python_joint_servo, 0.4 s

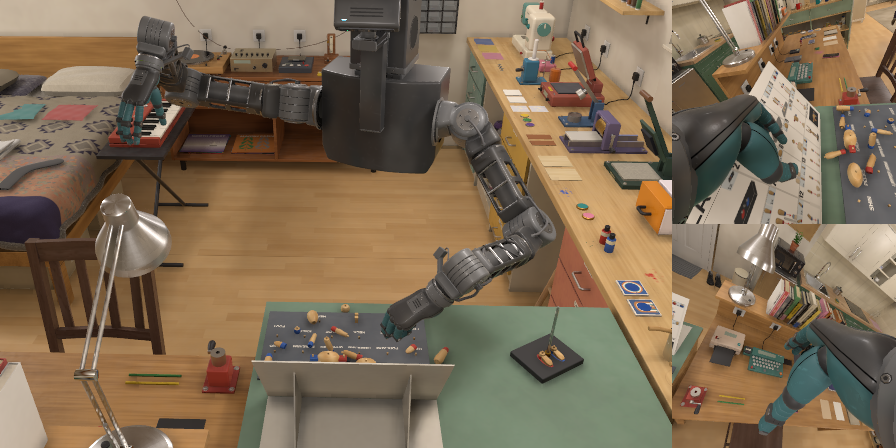R joints 107 79 -67 103 -93 95 -156, 479 -434 610, 0 0 -100, 100 0 0, 96, tips 15 -12 123, 21 106 124, 4 106 125, -13 107 122. L joints 39 40 -30 88 80 -76 -16, 572 211 259, -22 -23 -95, -71 71 -1, 19, tips 15 -23 124, 15 -71 126, 6 -43 74, -10 -40 66. Torso joints 761. Base. Camera 1615 447 1186, -80 -29 -52, -34 94 0
right.servo_j([1.868, 1.373, -1.162, 1.800, -1.621, 1.652, -2.731])
right.gripper.move(0.096)
right.move_thumb(0.015, -0.012, 0.123)
right.move_index(0.021, 0.106, 0.124)
right.move_middle(0.004, 0.106, 0.125)
right.move_ring(-0.013, 0.107, 0.122)
left.servo_j([0.681, 0.705, -0.530, 1.538, 1.404, -1.325, -0.283])
left.gripper.move(0.019)
left.move_thumb(0.015, -0.023, 0.124)
left.move_index(0.015, -0.071, 0.126)
left.move_middle(0.006, -0.043, 0.074)
left.move_ring(-0.010, -0.040, 0.066)
torso.move(0.761)
base.move(0.000, 0.000, 0.000)

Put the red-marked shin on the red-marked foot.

right.servo_j([1.867, 1.374, -1.162, 1.801, -1.620, 1.650, -2.729])
left.servo_j([0.682, 0.708, -0.529, 1.540, 1.404, -1.326, -0.283])
left.move_thumb(0.015, -0.024, 0.124)
left.move_ring(-0.010, -0.040, 0.065)
base.move(-0.056, -0.019, -0.172)
